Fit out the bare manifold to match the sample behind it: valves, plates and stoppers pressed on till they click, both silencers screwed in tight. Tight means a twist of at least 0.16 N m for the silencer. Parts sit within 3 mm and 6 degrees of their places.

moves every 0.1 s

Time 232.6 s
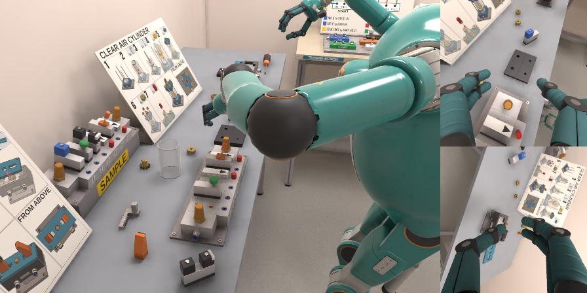C532 R559587595425564483441424473026t500478645i512521647m488521647e663593595 L506615483490573568599497517078t500548645i512453646m488453646e521559368

L509494552498482498500
L509496554498481498500
L509496553498480499500
L511498553498480499500e482516575
L511500552497481499500
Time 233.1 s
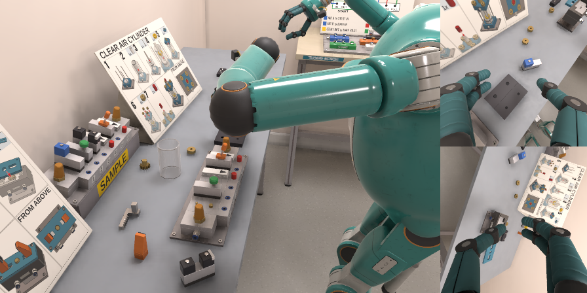C532 R559587595425564483441424473026t500478645i512521647m488521647e663593595 L511613512470576557587496550078t500548645i512453646m488453646e507570402

L510502550497481499500
L509504546497482500500
L508506539498485500500
L507509532498489501500
L505512521499493501500
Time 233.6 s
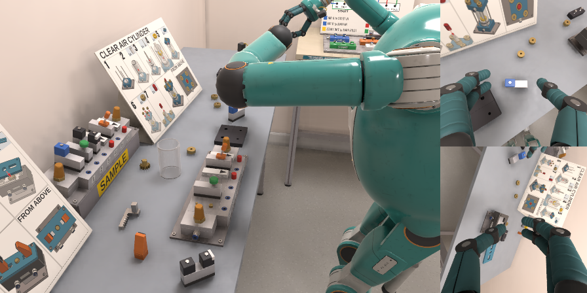C532 R559587595425564483441424473026t500478645i512521647m488521647e663593595 L515617533456579543570500571078t500548645i512453646m488453646e510574437

L503512511500496500500
L500508504500498500500
L500503501
L500501500
hold
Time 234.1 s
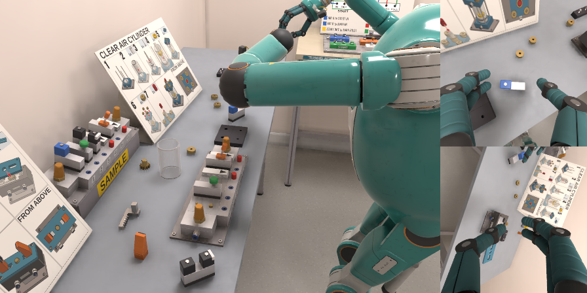C532 R559587595425564483441424473026t500478645i512521647m488521647e663593595 L515620535455579542568500573078t500548645i512453646m488453646e511575442

hold
L500501500
L500508501
L500516501
L501524501500501500500
L501528501
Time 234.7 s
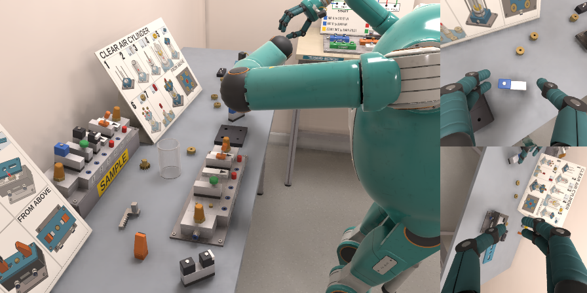C532 R559587595425564483441424473026t500478645i512521647m488521647e663593595 L515626535455579542569500573078t500548645i512453646m488453646e512579442

L500528501
L500524500
L500518500
L500511500
L500506500
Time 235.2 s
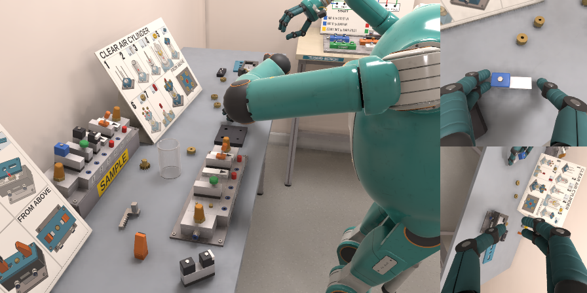C532 R559587595425564483441424473026t500478645i512521647m488521647e663593595 L515637536456579543569500573078t500548645i512453646m488453646e514585441

hold
hold
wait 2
L500502500t500494500i500505500m500505500
L500503499499500500500
Li500505500m500505500
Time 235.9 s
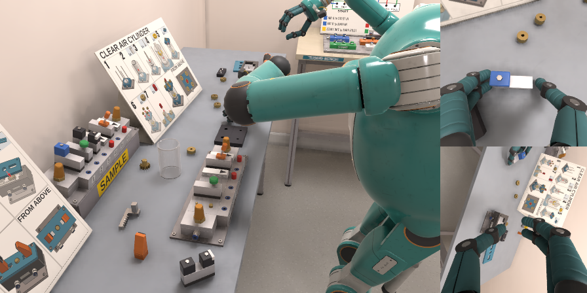C532 R559587595425564483441424473026t500478645i512521647m488521647e663593595 L515638535456579542569500573071t500544645i512457646m488456646e514586441

Lt500495500i500505500m500505500
Lt500495500i500505500m500505500
Lt500495500i500505500m500505500
Lt500495500i500505500m500505500
Lt500500501i500501500m500505500
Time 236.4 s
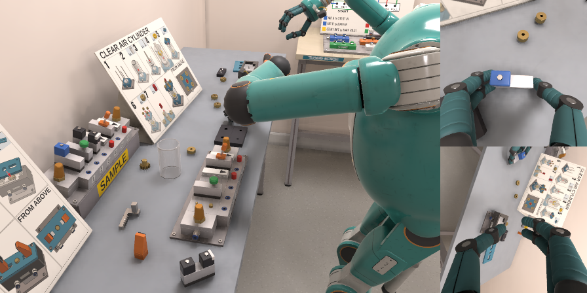C532 R559587595425564483441424473026t500478645i512521647m488521647e663593595 L515638535456579542569500573059t500539645i512462646m488462646e514586441

Lt500491499i500507499m500507499
Lt500480496i500514498m500514498
Lt500472492i500521496m500520496
hold
Lt500472492i500522495m500522495
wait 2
L500489500
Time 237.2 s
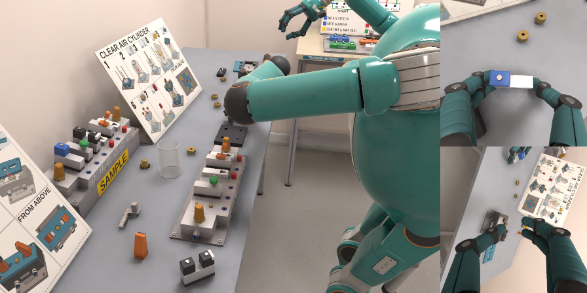C532 R559587595425564483441424473026t500478645i512521647m488521647e663593595 L515638535456579542569500573056t500536645i512463646m488464646e514586441

L500477500
L500465500
L500457499
L501449498
L501447497
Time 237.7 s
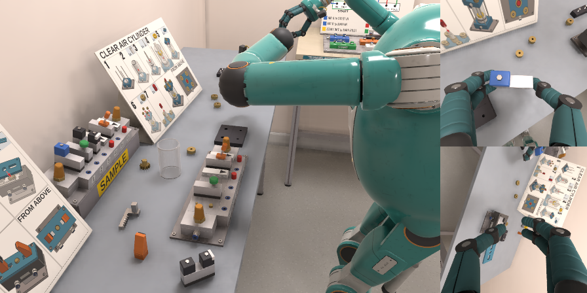C532 R559587595425564483441424473026t500478645i512521647m488521647e663593595 L515616535456579542569500572056t500536645i512463646m488464646e511575442

L501446495500501500500
L502446493501502500500
L503446489501502500500
L503448486500503501500
L504449482500504501500
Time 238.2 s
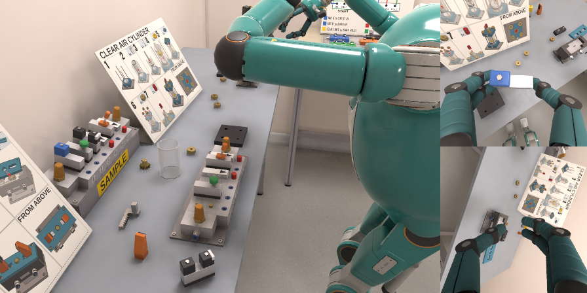C532 R559587595425564483441424473026t500478645i512521647m488521647e663593595 L517587529457578545572500569056t500536645i512463646m488464646e509559438

L505451478500505501500
L505453472500506501500
L505457467500507501500
L505462462500508502500
L505467458500509502500
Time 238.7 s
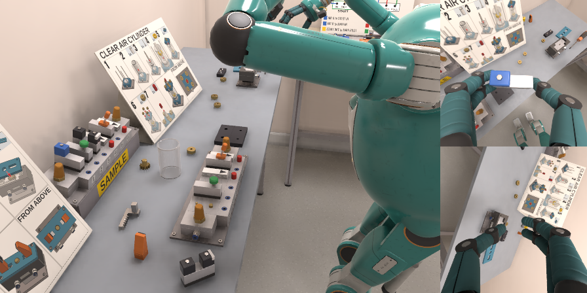C532 R559587595425564483441424473026t500478645i512521647m488521647e663593595 L520564512461577551580502559056t500536645i512463646m488464646e507546424

L504473454500510502500
L502478450500511502500
L500485448500511501500
L497490446499512501500
L495496445499512501500
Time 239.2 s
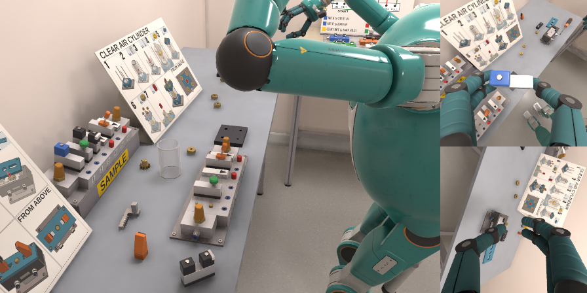C532 R559587595425564483441424473026t500478645i512521647m488521647e663593595 L520554484470576558591505541056t500536645i512463646m488464646e510545394

L493501446499512501500
L491505451499512500500
L490508457499511500500e538506442
L490509462499509500500e541500449
L491509467498508500500e532504464
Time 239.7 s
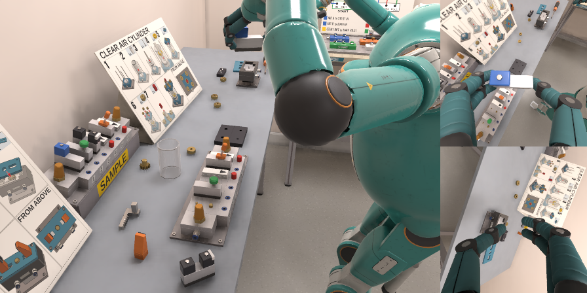C532 R559587595425564483441424473026t500478645i512521647m488521647e663593595 L516558460481576562597506523056t500536645i512463646m488464646e529549360

L491510470498508500500e515522481
L488513469499508500500e504541491
L484518463499509500500
L481523457498510499500e511546490
L480529457498511499500e513542492
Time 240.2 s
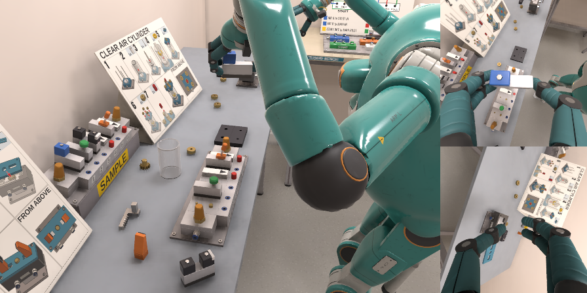C532 R559587595425564483441424473026t500478645i512521647m488521647e663593595 L508567441493577563600505505056t500536645i512463646m488464646e535569353

L479531459498511499500
L478535462498510498500
L479538466498510498500e515520493
L480542470498509498500e517506489
L481544473498508499500e514507492
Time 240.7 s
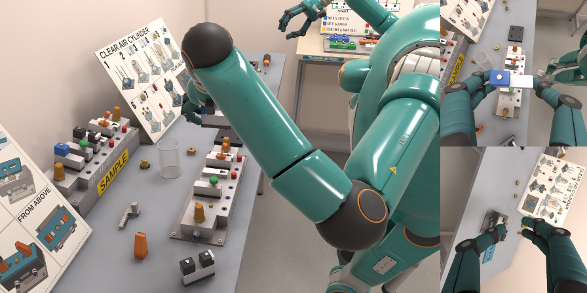C532 R559587595425564483441424473026t500478645i512521647m488521647e663593595 L498587422507578562599502487056t500536645i512463646m488464646e543583349

L484547477498506499500
L486550482499505499500
L490550487499504499500
L494548492
L497543496499501500500
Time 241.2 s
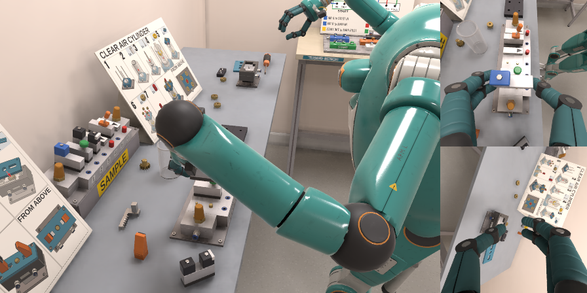C532 R559587595425564483441424473026t500478645i512521647m488521647e663593595 L493613414513578561598500479056t500536645i512463646m488464646e548593350

L498536498
L499527499
L500519500
L500510500
hold
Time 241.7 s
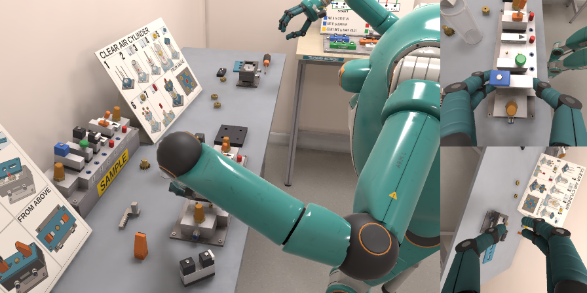C532 R559587595425564483441424473026t500478645i512521647m488521647e663593595 L492624414513579560598500479056t500536645i512463646m488464646e551598350

L500500500
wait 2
L499502500501501501500
L499505501
L499506501501501501500
L499504500
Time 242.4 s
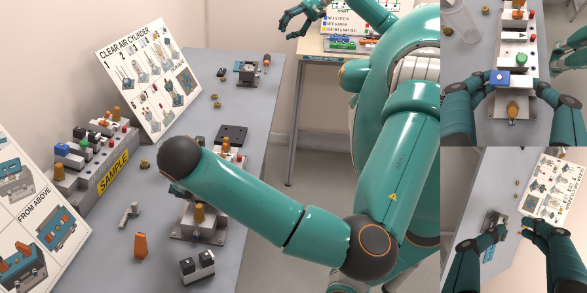C532 R559587595425564483441424473026t500478645i512521647m488521647e663593595 L492626414513578561597502478056t500536645i512463646m488464646e551600351

L500502500
hold
hold
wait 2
L500500499
L500501499
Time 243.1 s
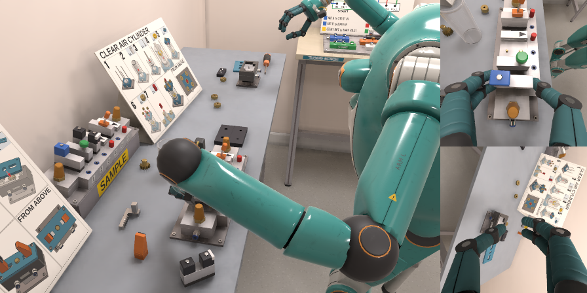C532 R559587595425564483441424473026t500478645i512521647m488521647e663593595 L492627414512578561597502477056t500536645i512463646m488464646e551600351

L500502500
L500502501
L500502500
L501503500
L501504500
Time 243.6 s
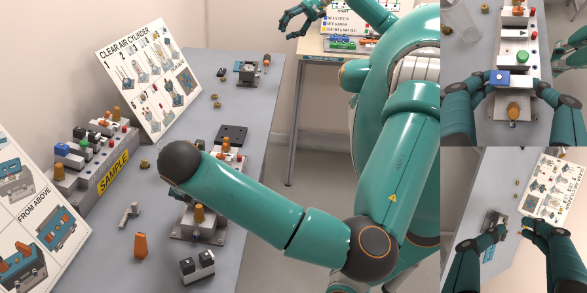C532 R559587595425564483441424473026t500478645i512521647m488521647e663593595 L492628414512578561597502478056t500536645i512463646m488463646e552600351

L501505500
L501507500
L501509500
L501511499500499499500
L501513499
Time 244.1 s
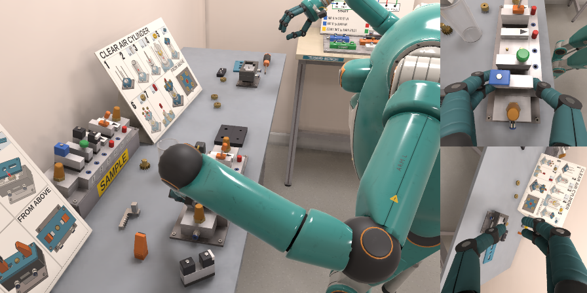C532 R560587595425564483441424473026t500478645i512521647m488521647e663593595 L492629414511578562598503478056t500536645i512463646m488463646e552601351

L501513500
L501513500
L501515500
L501516500
L501517500
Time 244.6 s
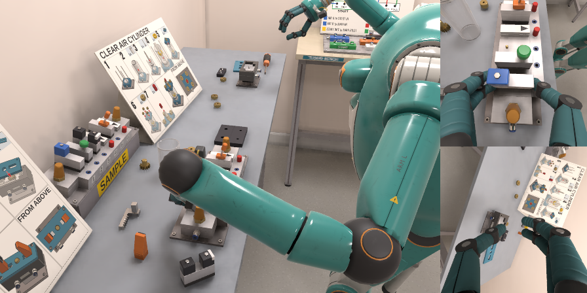C532 R560588595425564483441424473026t500478645i512521647m488521647e663593595 L492632414512577562598503478056t500536645i512463646m488463646e553602351

hold
L501511500
L501509500
L501506500
L501504500
L501502500
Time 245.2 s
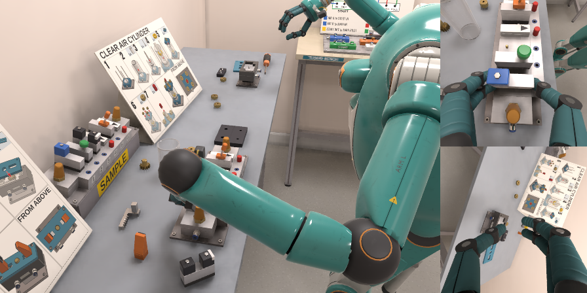C532 R559587595425564483441424473026t500478645i512521647m488521647e663593595 L492631414512578562598502478056t500536645i512463646m488463646e553602351

L501500500
L501498500
L501496500
L501495500
hold
hold
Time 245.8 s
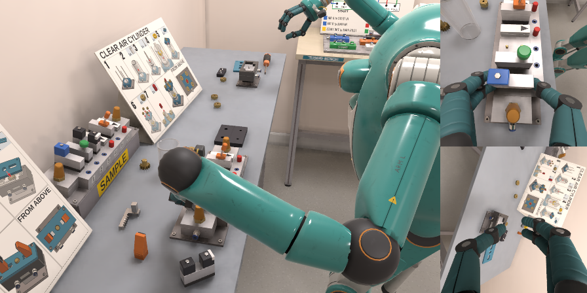C532 R559587595425564483441424473026t500478645i512521647m488521647e663593595 L492631414512578561598502479056t500536645i512463646m488463646e552601351

L501498500t500486498i500511499m500511499
L501500500t500501500i500501500m500501500
Lt500501500i500499500m500499500
L501498500t500503500i500498500m500498500
L500492500500499499500t500503500i500497500m500497500
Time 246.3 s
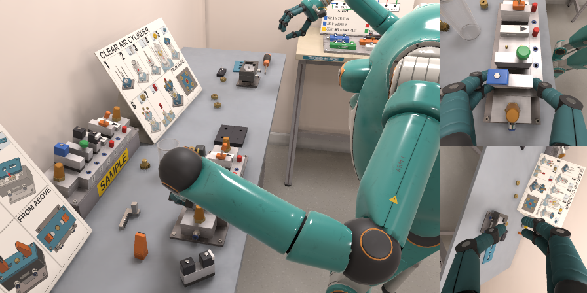C532 R559587595425564483441424473026t500478645i512521647m488521647e663593595 L492630414512578562598502479062t500538645i512460646m488460646e553601351

L500484498500498500500t500509500i500493500m500493500
L500477490499495501500t500509500i500492500m500492500
L501474482498492500500i500495500m500495500
L501479475497488500500e514491487
L500487469497484500500
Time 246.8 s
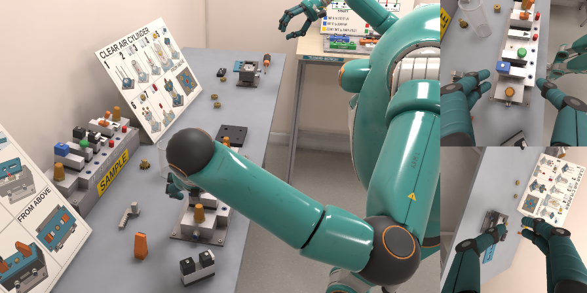C532 R559587595425564483441424473026t500478645i512521647m488521647e663593595 L492619405502580560600502494078t500548645i512453647m488453647e556596346

L500494467498483500500
L500496466499483500500
L500500466499483500500
L500502466500484500500
L500503468501485500500
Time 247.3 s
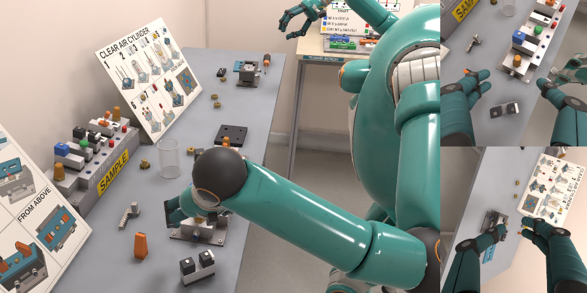C532 R559587595425564483441424473026t500478645i512521647m488521647e663593595 L491618387484581557597502525078t500548645i512453647m488453647e569596341

L500503470501485500500
L500504474502487499500
L500504478502489499500
L500503483501492500500
L500502488501495500500
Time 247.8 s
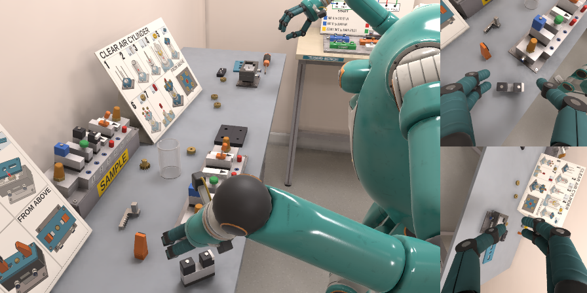C532 R559587595425564483441424473026t500478645i512521647m488521647e663593595 L491620374473579555590500544078t500548645i512453647m488453647e577598340

L500501494501497500500
L499501498
hold
hold
hold
L500509500
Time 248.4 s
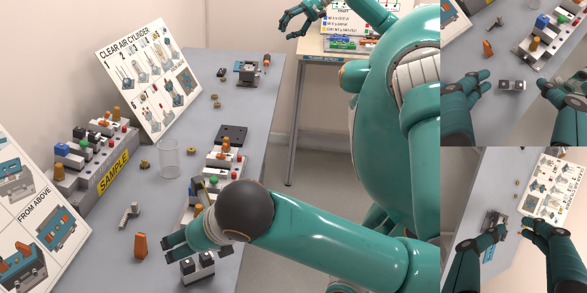C532 R559587595425564483441424473026t500478645i512521647m488521647e663593595 L491620373472579555589500546078t500548645i512453647m488453647e578599340

L500518499
L499524499
L499527500
L500527500
L500524500e502511506
